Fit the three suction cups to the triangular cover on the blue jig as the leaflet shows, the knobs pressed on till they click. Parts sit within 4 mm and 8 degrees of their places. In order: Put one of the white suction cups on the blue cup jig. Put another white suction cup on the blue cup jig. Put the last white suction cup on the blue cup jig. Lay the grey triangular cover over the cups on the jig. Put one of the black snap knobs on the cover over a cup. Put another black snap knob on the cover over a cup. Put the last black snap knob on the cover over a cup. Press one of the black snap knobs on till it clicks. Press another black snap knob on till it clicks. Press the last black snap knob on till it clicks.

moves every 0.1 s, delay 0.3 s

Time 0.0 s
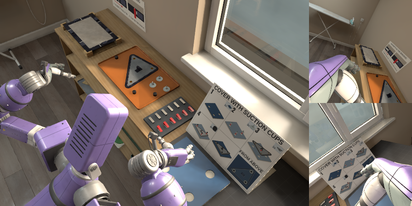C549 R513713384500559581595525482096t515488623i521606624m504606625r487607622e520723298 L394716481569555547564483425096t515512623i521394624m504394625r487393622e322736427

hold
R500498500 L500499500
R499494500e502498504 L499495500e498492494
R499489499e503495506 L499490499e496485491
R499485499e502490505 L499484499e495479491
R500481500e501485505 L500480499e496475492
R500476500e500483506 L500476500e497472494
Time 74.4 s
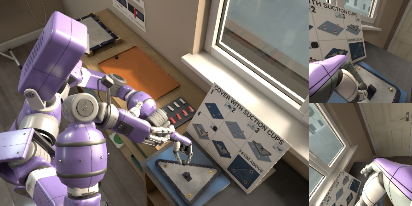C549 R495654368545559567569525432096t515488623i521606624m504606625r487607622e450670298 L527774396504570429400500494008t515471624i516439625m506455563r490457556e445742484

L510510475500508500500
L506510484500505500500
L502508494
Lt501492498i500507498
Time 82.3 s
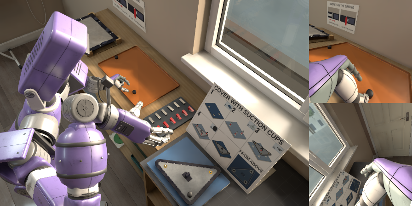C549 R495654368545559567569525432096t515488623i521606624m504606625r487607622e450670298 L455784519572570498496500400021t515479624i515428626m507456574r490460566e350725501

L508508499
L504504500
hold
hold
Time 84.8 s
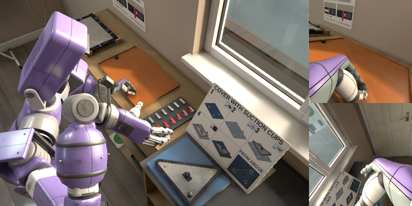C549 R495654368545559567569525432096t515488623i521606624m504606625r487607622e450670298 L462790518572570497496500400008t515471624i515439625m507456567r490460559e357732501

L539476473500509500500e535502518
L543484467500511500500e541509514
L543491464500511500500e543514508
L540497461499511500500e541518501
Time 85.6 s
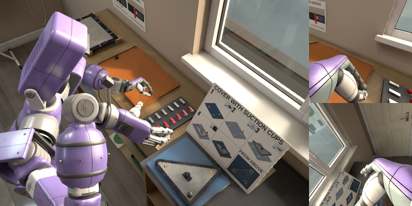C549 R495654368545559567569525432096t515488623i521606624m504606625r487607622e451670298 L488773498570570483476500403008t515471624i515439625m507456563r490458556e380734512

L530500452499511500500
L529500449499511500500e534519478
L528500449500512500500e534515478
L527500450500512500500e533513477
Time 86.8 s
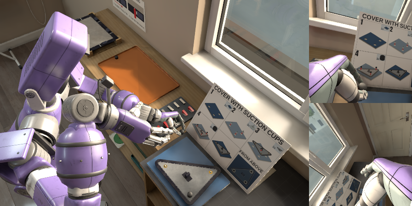C549 R495654368545559567569525432096t515488623i521606624m504606625r487607622e451670298 L526774436553570452433500426008t515471624i515439625m507456563r490458556e424754485

L533504456500510500500e532489469
L531507462500509500500e529488471
L527509469500508500500e524488474
L518511480500505500500e515491481
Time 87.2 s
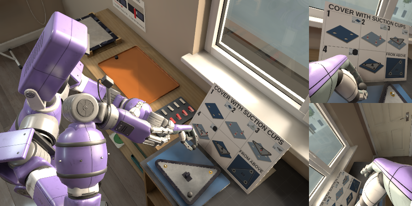C549 R495654368545559567569525432096t515488623i521606624m504606625r487607622e451670298 L539774415545570444422500437008t515471624i515439625m507456563r490458556e439752472

L511511488499503500500
L505509496
hold
hold
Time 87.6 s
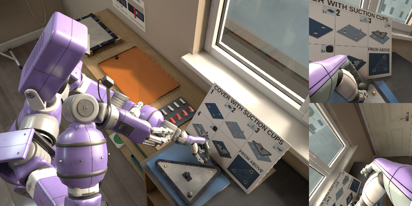C549 R495654368545559567569525432096t515488623i521606624m504606625r487607622e451670299 L550777402538570440415500447008t515471624i515439625m507456563r490458556e449747462

hold
hold
L503500496
L505500491
L508501485
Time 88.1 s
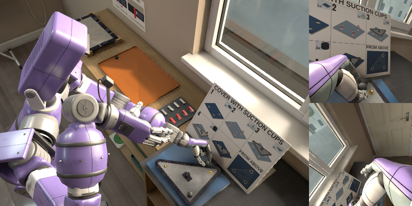C549 R495654368545559567569525432096t515488623i521606624m504606625r487607622e451670298 L551779401537569439415499447008t515471624i515439625m507456563r490458556e450746460

L509502484
L508503486
L505505491
L503506495
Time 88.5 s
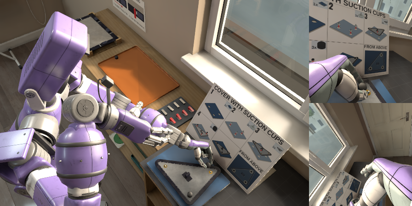C549 R495654368545559567569525432096t515488623i521606624m504606625r487607622e451670298 L553779397537569439415499447008t515471624i515439625m507456563r490458556e452745456

L501506499
L500506500
L500506500
L500505500
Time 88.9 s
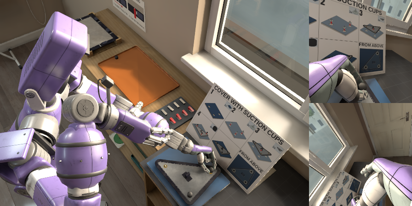C549 R495654368545559567569525432096t515488623i521606624m504606625r487607622e451670298 L556781393537570439415499447008t515471624i515439625m507456563r490458556e454743451

L500504500t501491498i501508498m500499500r500499500
Lt500497499i500503499m500499500
Lt500501500i500499500m500501500r500501500
Lt500502500i500499500m500501500r500501500
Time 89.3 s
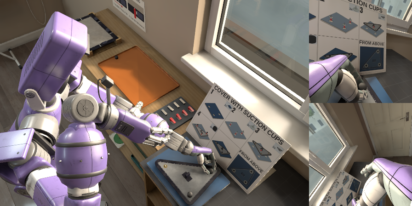C549 R495654368545559567569525432096t515488623i521606624m504606625r487607622e451670298 L556784393537569439415499447008t515471624i515439625m507456563r490458556e454744450

Lt500502500i500498500
Lt500503500i500498500
Lt500504500i500496500
Lt500502500i500496500m500500503r500501503
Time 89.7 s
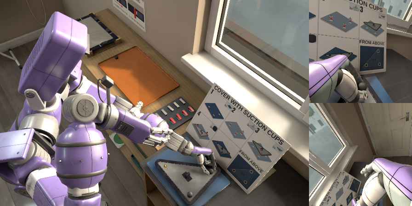C549 R495654368545559567569525432096t515488623i521606624m504606625r487607622e451670298 L556784393537569439415499447011t515472624i515437626m507456563r490458556e453744450

Lm500501506r500501505
Li500498500m499500509r500501508
Lm499500506r500501506
Lm500500502r500500505
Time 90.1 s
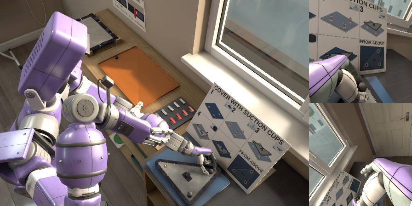C549 R495654368545559567569525432096t515488623i521606624m504606625r487607622e451670298 L556784393537570439415499447016t515476624i515433625m507456563r490459556e453744450

Lm500500502
Lm500500502
hold
L500499501m500499502
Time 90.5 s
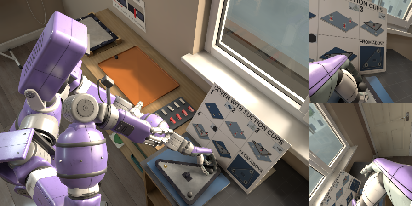C549 R495654368545559567569525432096t515488623i521606624m504606625r487607622e451670298 L556784393537570439415499447017t515475624i515431626m506457571r490460564e453744450

L498492503
L495484506
L487480516500497500500
L479481527500494500500e484512530
L472487538500491500500e476516535
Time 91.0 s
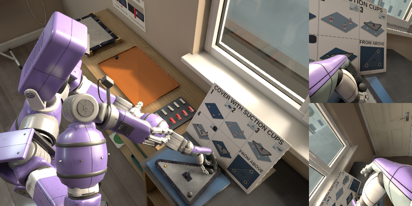C549 R495654368545559567569525432096t515488623i521606624m504606625r487607622e451670298 L556783393537570439415499447017t515475624i515431626m506456574r490459566e453744451

L469492544500489500500e471517534
L468497547500486500500e467517531
L468499548500485500500e467514528
L469500548500485500500e467511525
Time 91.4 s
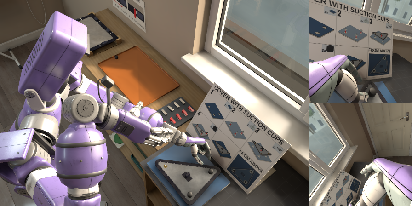C549 R495654368545559567569525432096t515488623i521606624m504606625r487607622e450670298 L548775404542569442419499441017t515475624i515431626m506456574r490459566e447748462

L470501548500484500500e467509522
L471501550500483500500e468508520
L472501549500482500500e469506518
L472501550500482499500e470504516
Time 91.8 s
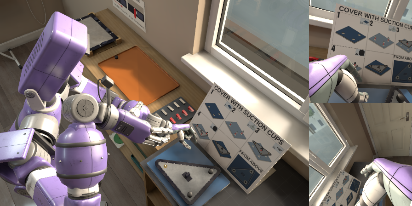C549 R495654368545559567569525432096t515488623i521606624m504606625r487607622e451670298 L535774423553569451433499426017t515475624i515431626m506456574r490459566e433755473

L473501550500481499500e471502515
L473502550500481500500e474501513
L474501550500481500500e476500511
L474501550500480500500e477500510
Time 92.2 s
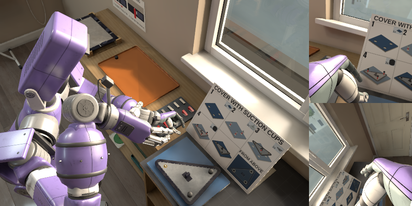C549 R495654368545559567569525432096t515488623i521606624m504606625r487607622e450670298 L523774444564569465453499412017t515475624i515431626m506456574r490459566e420757481

L475500549501480500500e479499509
L475500549501480500500e481499507
L475501549500479500500e482498506
L475501547500479500500e484498505
